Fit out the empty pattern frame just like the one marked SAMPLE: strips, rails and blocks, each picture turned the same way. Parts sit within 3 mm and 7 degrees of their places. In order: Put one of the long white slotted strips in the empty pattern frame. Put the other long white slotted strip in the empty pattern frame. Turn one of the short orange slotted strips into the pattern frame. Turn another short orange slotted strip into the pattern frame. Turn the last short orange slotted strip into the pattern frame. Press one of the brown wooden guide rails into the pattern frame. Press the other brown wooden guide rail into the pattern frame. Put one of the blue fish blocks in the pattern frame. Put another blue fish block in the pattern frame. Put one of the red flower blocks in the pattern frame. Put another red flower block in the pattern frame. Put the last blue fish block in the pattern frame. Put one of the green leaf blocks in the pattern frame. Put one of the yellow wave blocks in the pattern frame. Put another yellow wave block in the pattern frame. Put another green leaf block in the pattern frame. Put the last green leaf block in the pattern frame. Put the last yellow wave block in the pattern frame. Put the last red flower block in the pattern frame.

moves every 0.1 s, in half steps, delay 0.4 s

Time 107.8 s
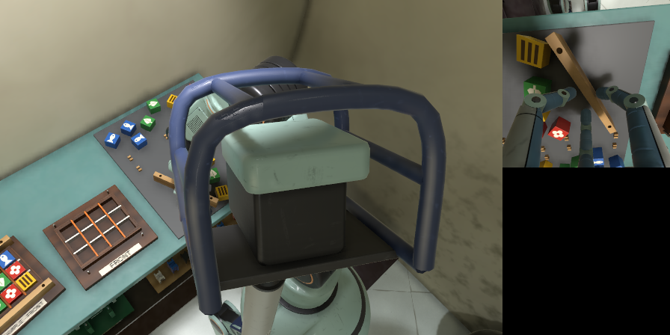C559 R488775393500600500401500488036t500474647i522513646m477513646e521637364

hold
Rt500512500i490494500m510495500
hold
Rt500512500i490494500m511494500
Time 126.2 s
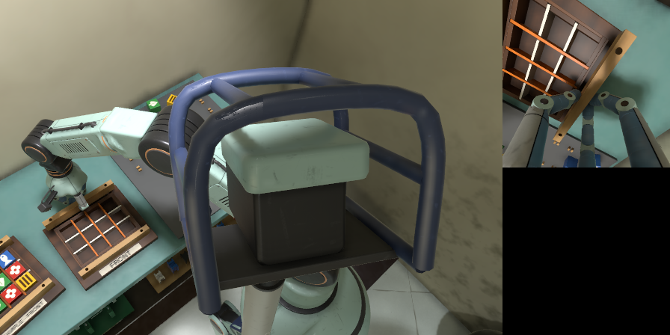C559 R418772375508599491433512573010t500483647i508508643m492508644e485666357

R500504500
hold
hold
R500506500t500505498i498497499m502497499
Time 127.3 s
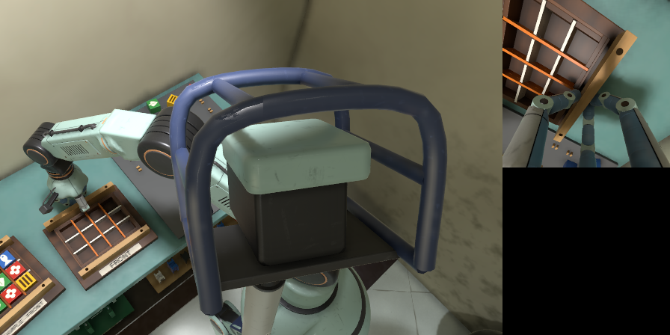C559 R418774375508599491433512573013t500482646i508510644m492510644e484667358

R507452528500514500500t500501500
R512454557503528500500i501500501
R519470585506542499500t500502500m499500501
R522490600506552499500t500501500
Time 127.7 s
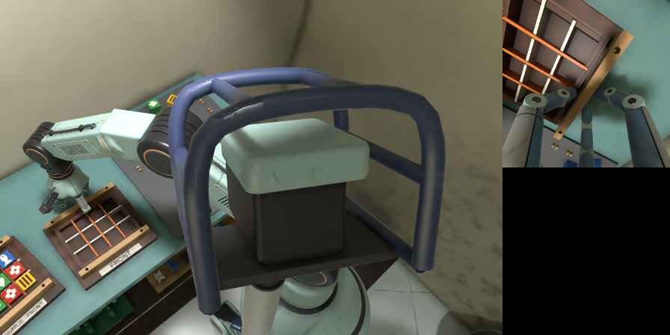C559 R418770375508599491434512574035t500472647i521512646m479512646e485665358

R524498611507556500500
R524500611509556502500
R524500611509556502500
R523502608509556502500
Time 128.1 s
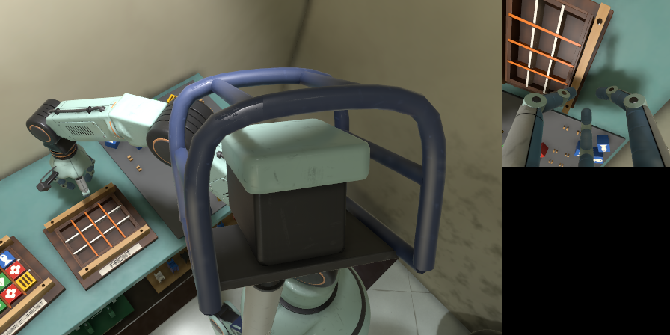C559 R422763392506600492459510591035t500474647i522513647m478513647e490664364

R522508600508552503500
R519518590508546503500
R514528558506528502500
R505534529504514501500
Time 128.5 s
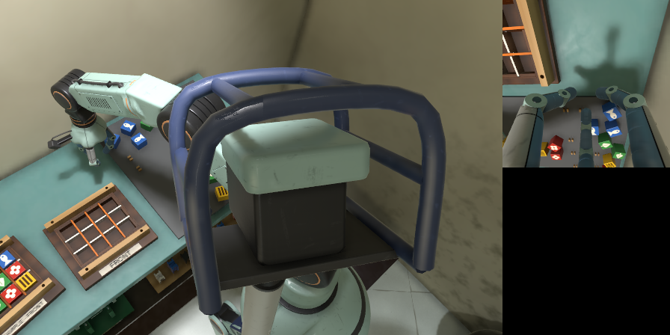C559 R427763413503600495495505600035t500475647i522513647m478513647e493668374

R501522508
R500508503502502501500
hold
hold
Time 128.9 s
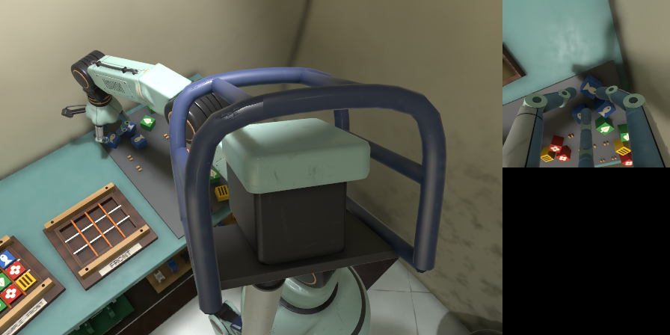C559 R431769430501600499524501597035t500475647i522513647m478513647e494673381

R497512500500502500500t500494500i505503500m495503500
R496522502500504500500t500490500i509505500m491505500
R496528502
R499526502
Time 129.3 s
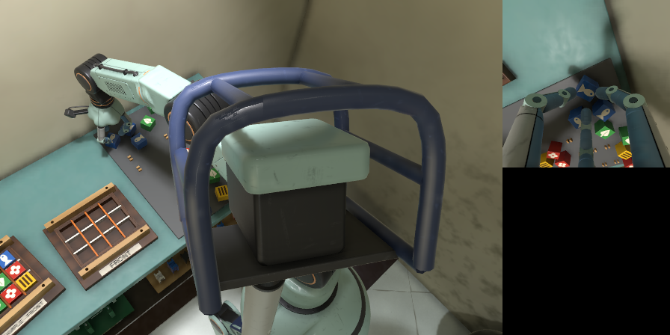C559 R431770430500600500525500597035t500475647i522513647m478513647e494673381

R500520500
R500512500
R500506500
hold
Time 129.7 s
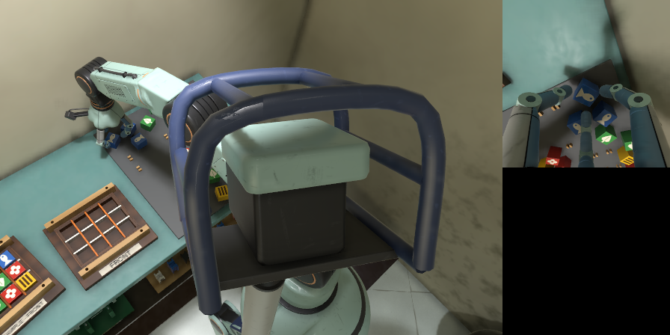C559 R430775430500600500526500596053t500465647i530517647m470517647e492677382

hold
hold
Rt500512500i489494500m511494500
hold
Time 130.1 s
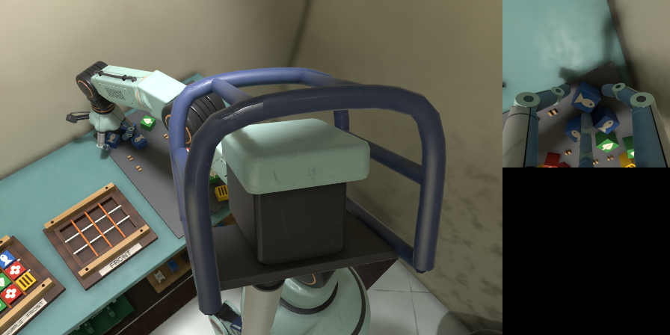C559 R430777430500600500526500596055t500465647i531518647m469518647e492678382

Rt500502499i497499499m503498499
Rt500504498i494496497m507496497
Rt500507497i490494495m511494495
Rt500509497i488493495m512494495
hold
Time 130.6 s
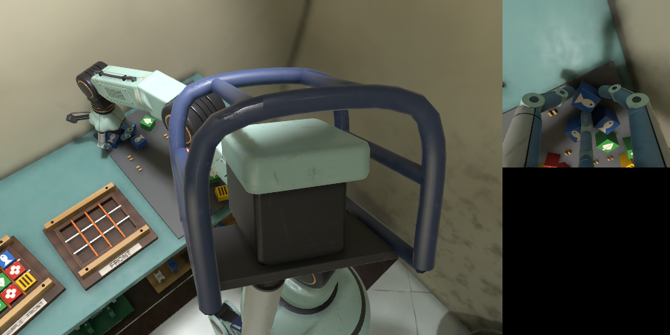C559 R430777430500600500526500596038t500474647i524514647m476513647e492678382

Rt500507498i489495496
R500498500
R500496500
R500482500i488495496
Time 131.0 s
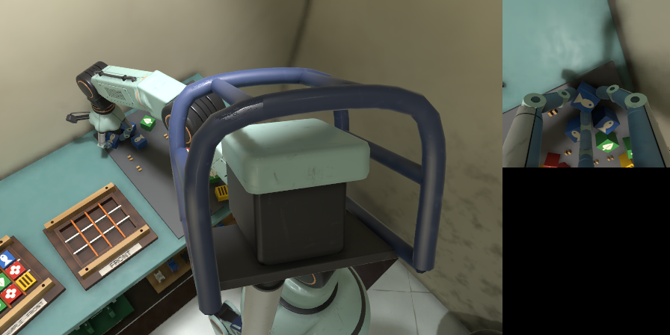C559 R430777430500600500526500596035t500475645i523512646m478512646e492678382

R500462500
R501442496500498500500
R501430486500494500500
R506438459500480500500
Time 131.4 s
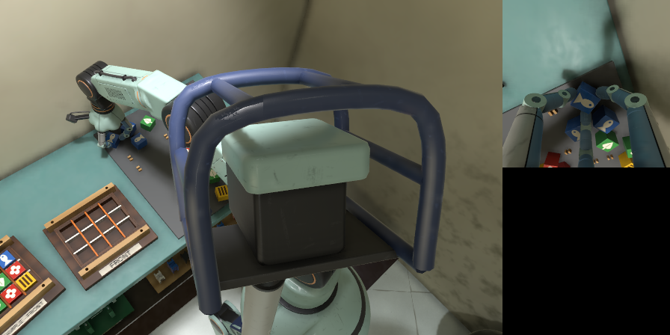C559 R430775430500600500526500596035t500475646i523512646m478512646e492677382

R511462423500458500500
R515480394500444500500
R517492382500438497500
R518498378500434497500
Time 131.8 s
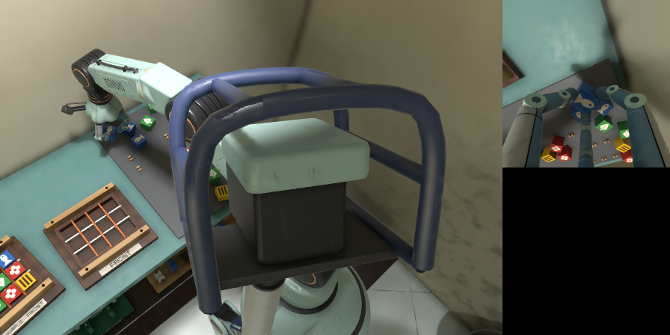C559 R431761424499600500515500599035t500475646i523512646m478512646e495667378

R516500376498434499500
R516504384498438499500
R517512392498442499500
R513524417498454499500
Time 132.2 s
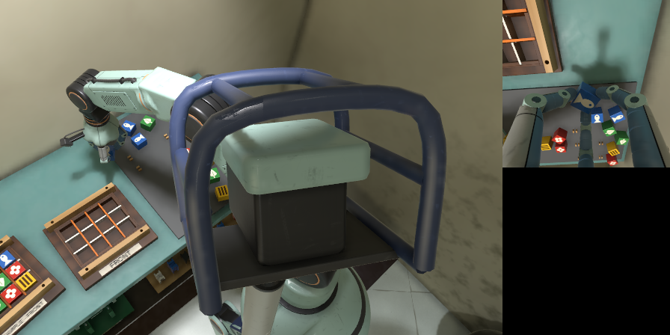C559 R434760398500600501468499595035t500475646i523512646m478512646e499653365

R506538452498474499500
R502534481497490500500
R500518493
R501504498500500500500
